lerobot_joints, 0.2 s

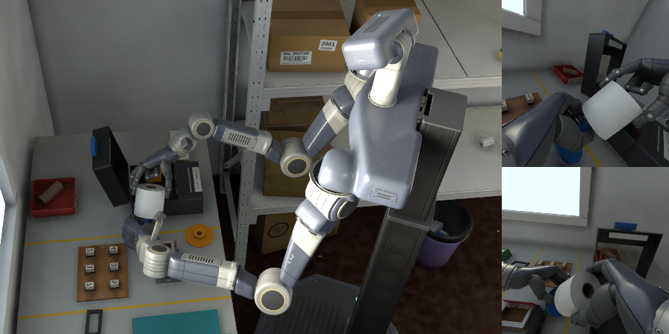R joints -34 42 13 70 13 -65 17, 580 149 141, -8 54 -84, 97 24 7, 74, tips 14 4 125, 23 94 127, 6 93 126, -10 43 56, -22 41 51. L joints 54 34 -51 68 85 -60 -4, 574 201 73, 0 -83 -55, -100 0 0, 19, tips 16 -31 124, 21 -65 125, 4 -65 125, -12 -63 121, -28 -63 109. Torso joints 588. Base. Camera 28 1259 1549, 16 -67 -72, -95 -31 7
{"right_j1.pos": -34.4, "right_j2.pos": 42.2, "right_j3.pos": 12.8, "right_j4.pos": 69.9, "right_j5.pos": 13.3, "right_j6.pos": -64.9, "right_j7.pos": 16.8, "right_grip.pos": 78, "right_thumb_x.pos": 13.8, "right_thumb_y.pos": 3.9, "right_thumb_z.pos": 124.8, "right_index_x.pos": 23.0, "right_index_y.pos": 93.9, "right_index_z.pos": 126.7, "right_middle_x.pos": 6.2, "right_middle_y.pos": 92.7, "right_middle_z.pos": 126.0, "right_ring_x.pos": -10.2, "right_ring_y.pos": 42.7, "right_ring_z.pos": 56.1, "right_little_x.pos": -21.8, "right_little_y.pos": 41.4, "right_little_z.pos": 50.9, "left_j1.pos": 54.3, "left_j2.pos": 34.1, "left_j3.pos": -51.3, "left_j4.pos": 68.2, "left_j5.pos": 84.8, "left_j6.pos": -60.1, "left_j7.pos": -4.3, "left_grip.pos": 20, "left_thumb_x.pos": 15.6, "left_thumb_y.pos": -31.0, "left_thumb_z.pos": 123.8, "left_index_x.pos": 21.1, "left_index_y.pos": -65.2, "left_index_z.pos": 125.4, "left_middle_x.pos": 3.9, "left_middle_y.pos": -64.8, "left_middle_z.pos": 124.9, "left_ring_x.pos": -12.0, "left_ring_y.pos": -63.4, "left_ring_z.pos": 121.1, "left_little_x.pos": -27.6, "left_little_y.pos": -62.7, "left_little_z.pos": 109.4, "t1.pos": 587.9, "forward.pos": 0.0, "left.pos": 0.0, "turn_left.pos": 0.0}

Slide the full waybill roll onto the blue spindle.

{"right_j1.pos": -34.4, "right_j2.pos": 42.2, "right_j3.pos": 12.8, "right_j4.pos": 70.1, "right_j5.pos": 13.3, "right_j6.pos": -64.9, "right_j7.pos": 16.8, "right_grip.pos": 62, "right_thumb_x.pos": 14.9, "right_thumb_y.pos": 35.9, "right_thumb_z.pos": 121.9, "right_index_x.pos": 21.8, "right_index_y.pos": 85.4, "right_index_z.pos": 127.7, "right_middle_x.pos": 5.9, "right_middle_y.pos": 73.8, "right_middle_z.pos": 124.2, "right_ring_x.pos": -10.4, "right_ring_y.pos": 42.9, "right_ring_z.pos": 56.0, "right_little_x.pos": -21.3, "right_little_y.pos": 41.4, "right_little_z.pos": 50.8, "left_j1.pos": 54.7, "left_j2.pos": 34.5, "left_j3.pos": -51.1, "left_j4.pos": 68.2, "left_j5.pos": 85.0, "left_j6.pos": -60.7, "left_j7.pos": -4.3, "left_grip.pos": 22, "left_thumb_x.pos": 15.7, "left_thumb_y.pos": -29.5, "left_thumb_z.pos": 123.8, "left_index_x.pos": 21.2, "left_index_y.pos": -67.2, "left_index_z.pos": 125.4, "left_middle_x.pos": 3.9, "left_middle_y.pos": -66.8, "left_middle_z.pos": 124.9, "left_ring_x.pos": -12.0, "left_ring_y.pos": -65.4, "left_ring_z.pos": 121.1, "left_little_x.pos": -27.6, "left_little_y.pos": -65.2, "left_little_z.pos": 109.4, "t1.pos": 588.0, "forward.pos": 0.1, "left.pos": 0.0, "turn_left.pos": 0.0}
